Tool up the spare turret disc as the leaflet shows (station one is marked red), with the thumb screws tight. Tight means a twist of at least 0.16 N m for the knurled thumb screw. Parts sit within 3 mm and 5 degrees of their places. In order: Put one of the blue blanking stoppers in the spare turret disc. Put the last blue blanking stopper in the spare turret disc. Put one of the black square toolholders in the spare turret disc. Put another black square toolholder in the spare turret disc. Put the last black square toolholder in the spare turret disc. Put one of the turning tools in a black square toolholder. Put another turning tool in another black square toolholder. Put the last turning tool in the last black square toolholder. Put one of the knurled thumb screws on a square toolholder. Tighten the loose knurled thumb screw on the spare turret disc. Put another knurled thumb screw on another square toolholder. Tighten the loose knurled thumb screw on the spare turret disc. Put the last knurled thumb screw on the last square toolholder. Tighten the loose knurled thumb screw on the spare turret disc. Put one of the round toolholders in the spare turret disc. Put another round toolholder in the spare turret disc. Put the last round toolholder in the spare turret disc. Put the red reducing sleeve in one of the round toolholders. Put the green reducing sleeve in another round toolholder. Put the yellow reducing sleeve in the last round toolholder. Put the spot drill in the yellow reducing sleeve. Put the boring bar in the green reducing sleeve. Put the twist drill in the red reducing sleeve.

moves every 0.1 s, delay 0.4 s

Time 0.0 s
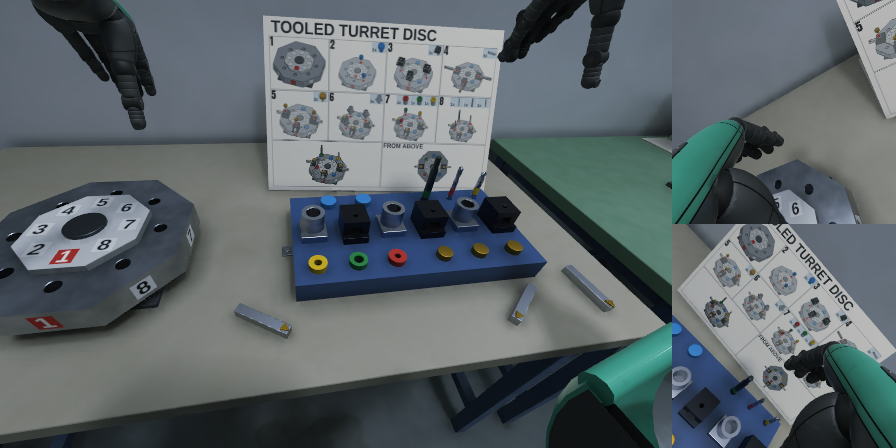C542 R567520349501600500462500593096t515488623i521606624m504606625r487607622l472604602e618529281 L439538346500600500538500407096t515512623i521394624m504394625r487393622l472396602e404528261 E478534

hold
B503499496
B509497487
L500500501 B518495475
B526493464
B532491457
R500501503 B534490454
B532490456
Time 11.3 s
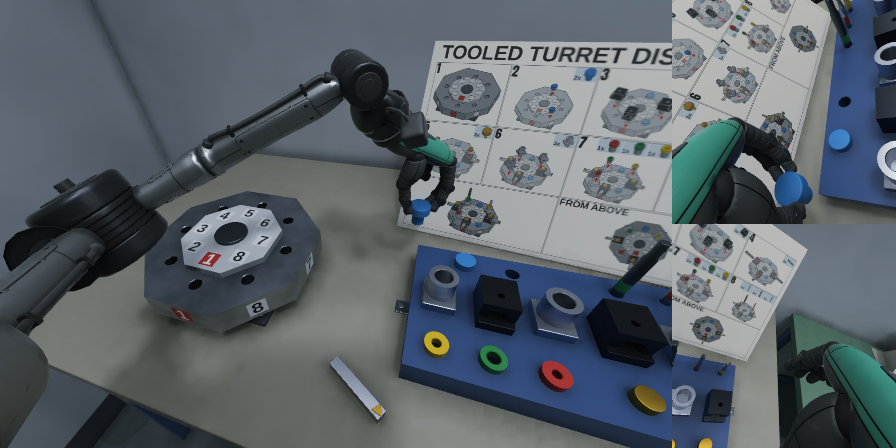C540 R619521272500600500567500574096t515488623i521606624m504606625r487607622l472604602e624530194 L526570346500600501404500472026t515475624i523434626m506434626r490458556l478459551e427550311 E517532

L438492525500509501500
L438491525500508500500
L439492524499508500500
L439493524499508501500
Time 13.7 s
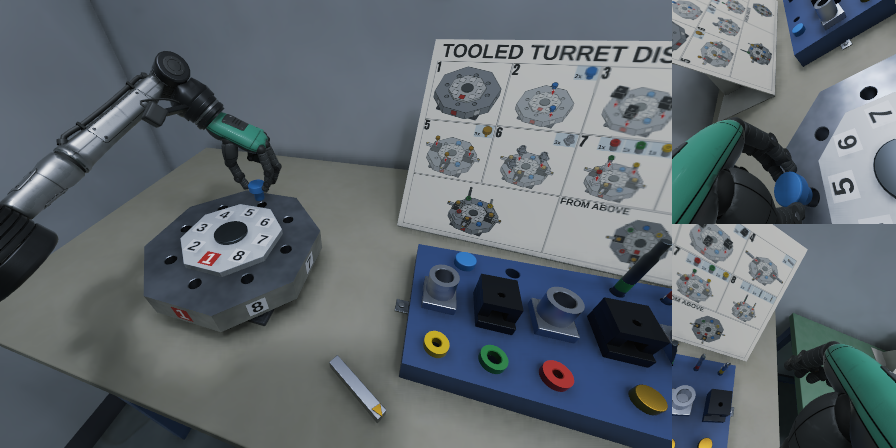C540 R619521271500600500567500574096t515488623i521606624m504606625r487607622l472604602e624529194 L457576373500600500400500504026t514475624i523435626m506434626r489457556l478458551e407548302 E517532

L499505500
L499505500
L500506499
L500506499
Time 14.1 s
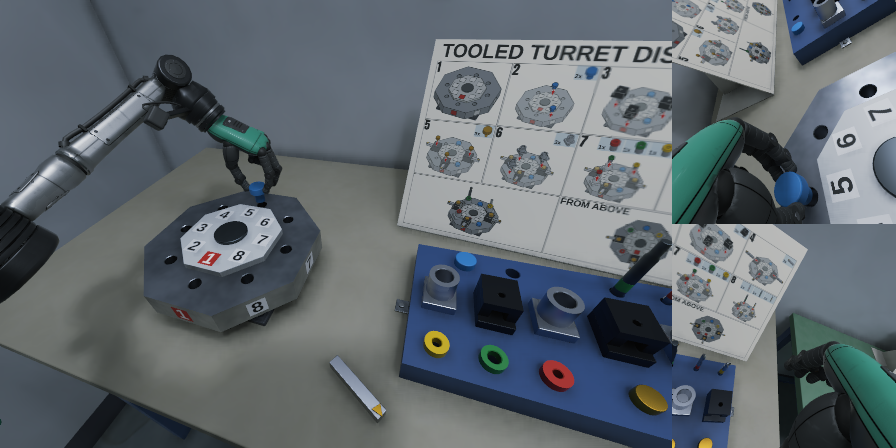C540 R619521271500600500567500574096t515488623i521606624m504606625r487607622l472604602e624529194 L457578373500600500400500504026t515475624i523435626m506434626r489457556l478458551e407549301 E517532

L500506500
L500505500
L500505500
L500505500
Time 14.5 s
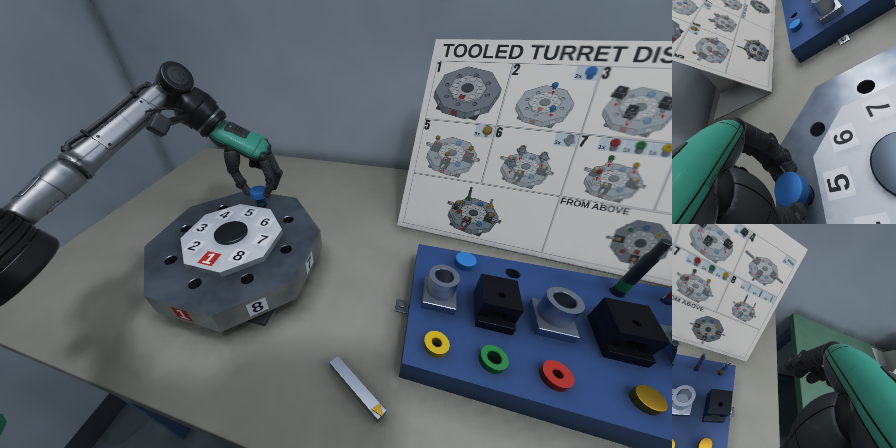C540 R619521271500600500567500574096t515488623i521606624m504606625r487607622l472604602e624529194 L457580372500600500400500504026t515475624i523435626m506434626r489457556l478458551e406550301 E517532

L500506500
L500506500
L500506500
L500505500
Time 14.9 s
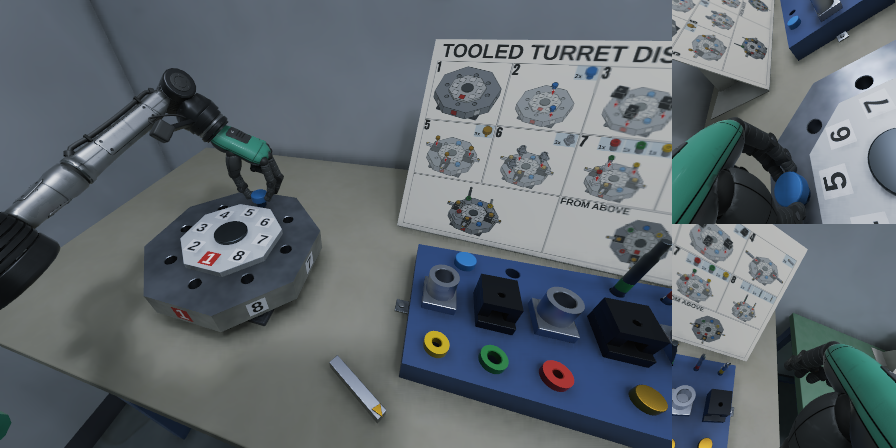C540 R619521271500600500567500574096t515488623i521606624m504606625r487607622l472604602e624529194 L457583373500600500400500504026t515475624i523435626m506434626r489457556l478458551e406551301 E517532

L500505500
L500505500
L500506499
L500506499
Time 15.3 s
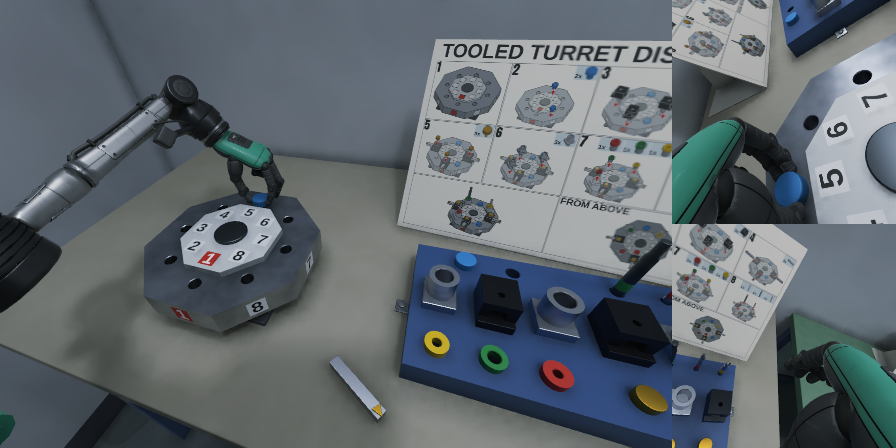C540 R619521271500600500567500574096t515488623i521606624m504606625r487607622l472604602e624529194 L457585373500600500400500504026t515475624i523435626m506434626r489457556l478458551e406552301 E517532

L500500500
hold
hold
hold
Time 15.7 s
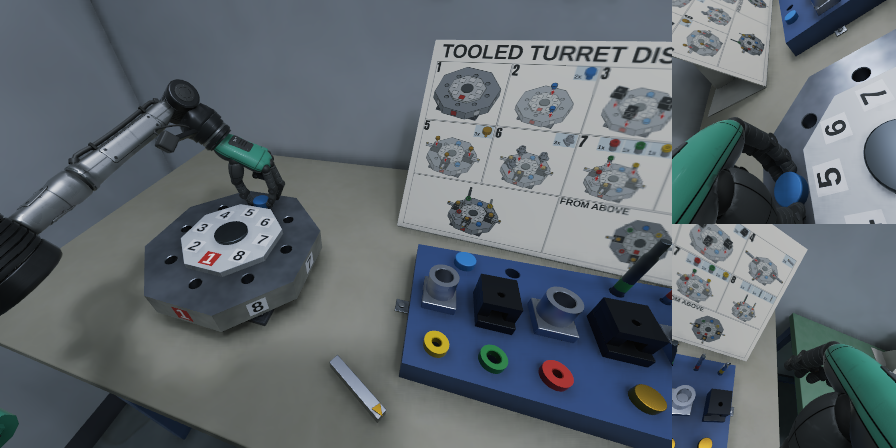C540 R619521271500600500567500574096t515488623i521606624m504606625r487607622l472604602e624529195 L457586373500600501400500504026t515476624i523435625m506435625r489457556l478458551e406552301 E517532

hold
hold
Lt500491498i500504499m500505498
Lt499500500i500500501m500501500
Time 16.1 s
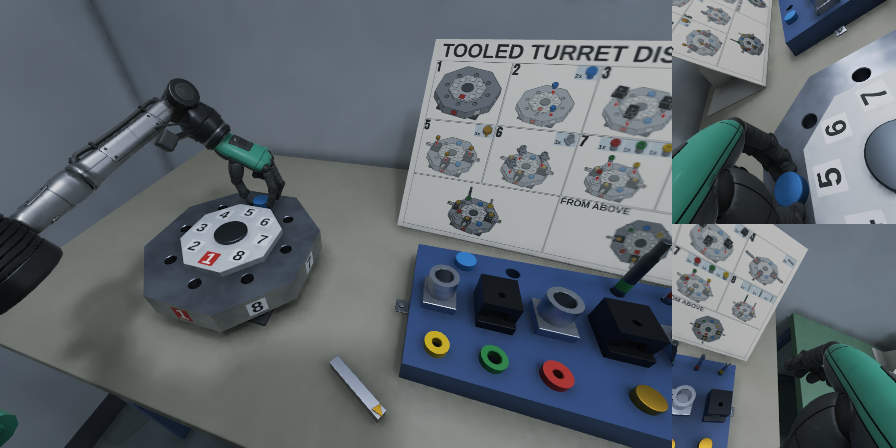C540 R619521271500600500567500574096t515488623i521606624m504606625r487607622l472604602e624529194 L457586373500600500400500504026t515476624i523435626m506435625r489457556l478458551e406552301 E517532

Lt500501500i500499500m500499500
Lt500501500i500498500m500498500
Lt500501500i500497500m500497500
Lt500502500i500497500m500497500
Lt500505500i500492500m500494500r500502503l500501503
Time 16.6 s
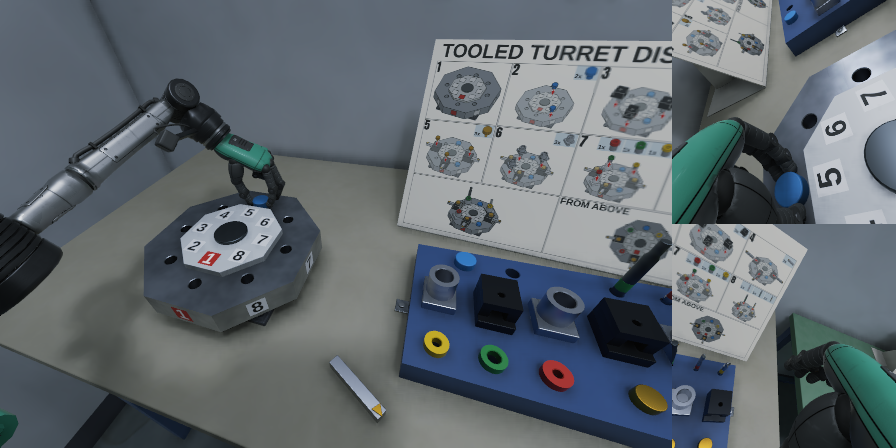C540 R619521271500600500567500574096t515488623i521606624m504606625r487607622l472604602e624529194 L457586373500600500400500504029t515478625i524434626m507434626r489457556l478458551e406552301 E517532

Li500492500r501503504
Li500493500m500497500r501502507l501502506
Lt501500500i500496499l501501503
Lt500499500r500500504
Li500501500l500500502
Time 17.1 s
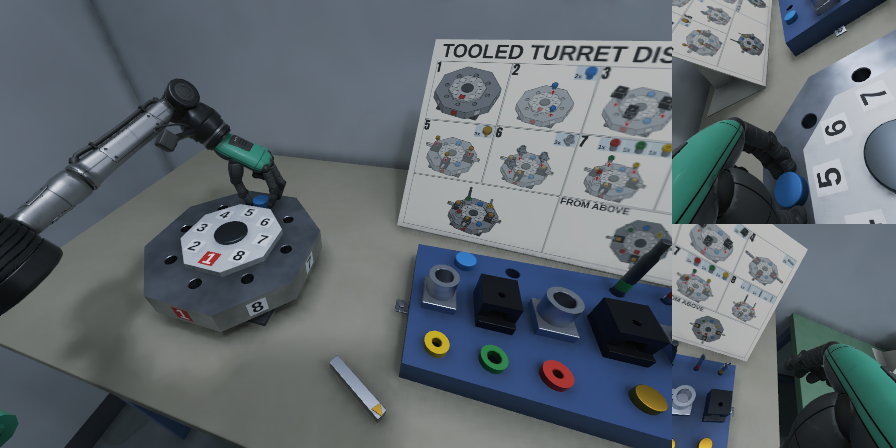C540 R619521271500600500567500574096t515488623i521606624m504606625r487607622l472604602e624529194 L457586373500600500400500504037t515481624i524429626m507429626r490458558l478459552e406552301 E517532

Lt500497500i500499501r500500503l500501504
Lt501493499i500502500m500503499r500500501l501500502
Lt501488498i500505499m500505498r500499498l501500499
L499498500t501488498i500506499m500505498r500500498
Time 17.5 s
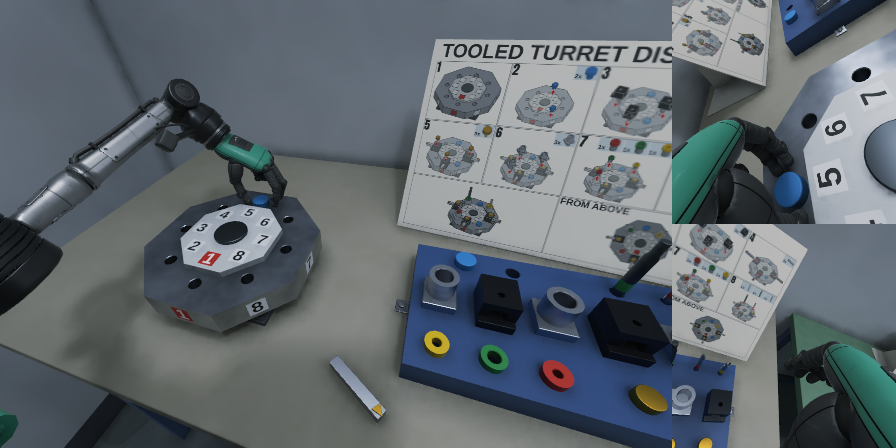C540 R619521271500600500567500574096t515488623i521606624m504606625r487607622l472604602e624529194 L457586373500600500400500504042t515482624i524424625m507427625r490460564l478460556e406552301 E517532

L499488500t500495499i500502500m500501500
L502476499t500503500i500497500m500495501r500501501l500500501
L511469495t499509501i500494501m500493501r500500502l500500502
L522471490t499510501m500493501
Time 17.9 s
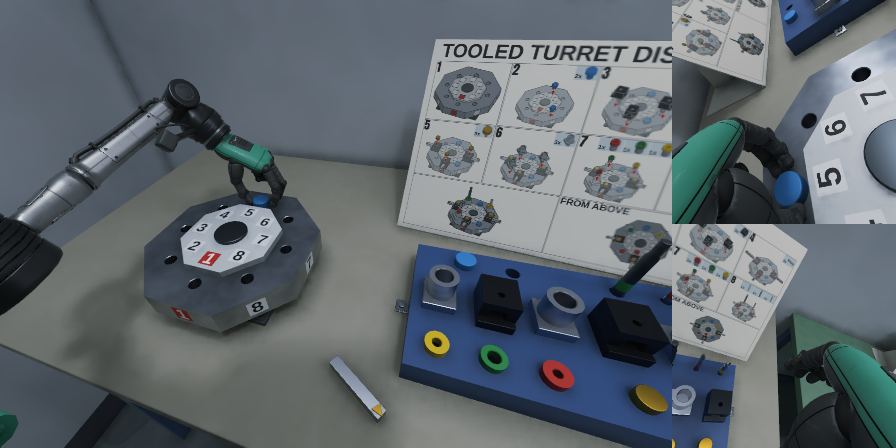C540 R619521271500600500567500574096t515488623i521606624m504606625r487607622l472604602e624529194 L457586373500600500400500504030t516475624i524428625m507431624r490459564l479461557e406552300 E517532

L540482484l500500502
L555494478t500503500l500500501
L564501474e511505506
L566501473e515504508
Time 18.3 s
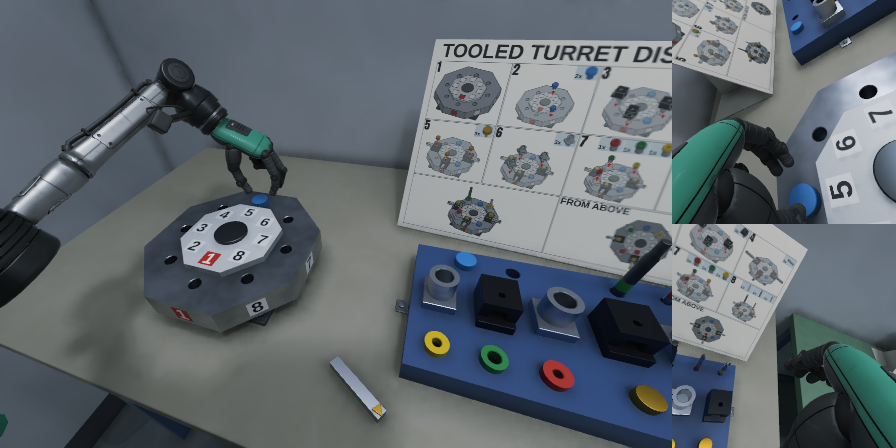C540 R619521271500600500567500574096t515488623i521606624m504606625r487607622l472604602e624529194 L461576371500600500400500504042t515481624i524424625m507424625r490460565l479461559e407549302 E517532

L565501473e520504510
L565501473e525505511
L565501473e528504512
L565501473
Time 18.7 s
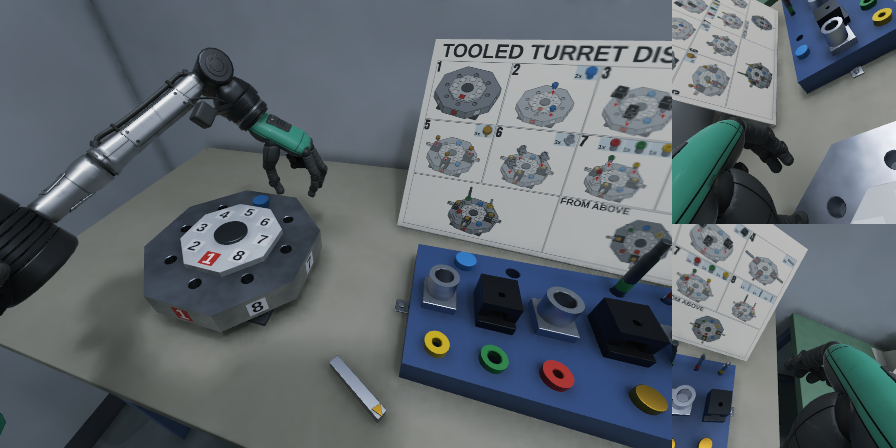C540 R619520271500600500567500574096t515488623i521606624m504606625r487607622l472604602e624529194 L485574361500600500400500504046t515484624i524423626m507422626r490460566l479461560e412551304 E517532

L565501473
L565501473
L565501473
L564503474
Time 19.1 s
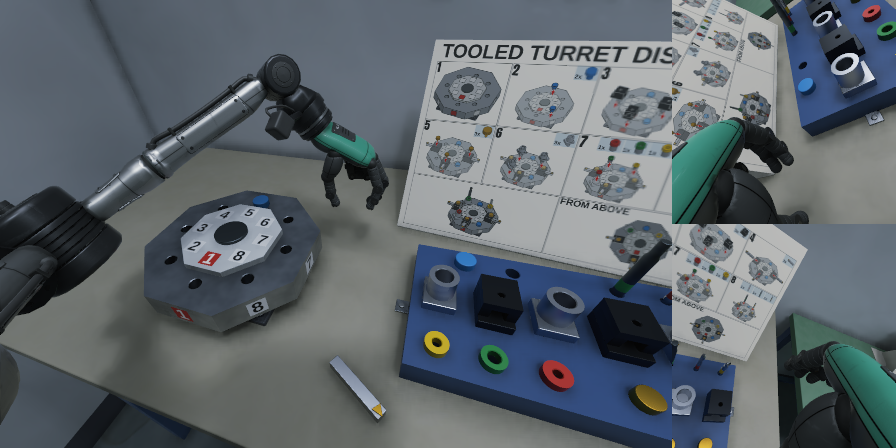C540 R619520271500600500567500574096t515488623i521606624m504606625r487607622l472604602e624529194 L511575351500600500400500504046t515484624i524423626m507422626r490460566l479461560e423552309 E517532

L559508476e542498503
L551516479
L532523487
L514527494
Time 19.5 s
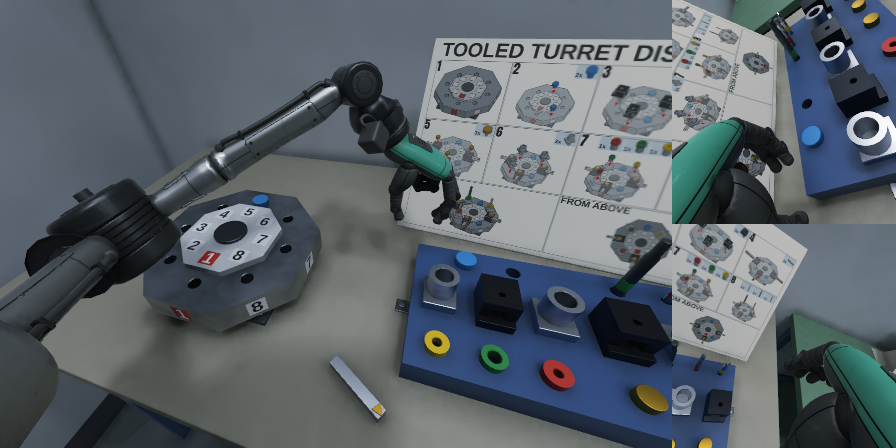C540 R618520271500600500567500574096t515488623i521606624m504606625r487607622l472604602e624529194 L538576340500600499400500504046t515484624i524423626m507422626r490460566l479461560e441553313 E517532

L502519500
hold
hold
L500499500501500500500
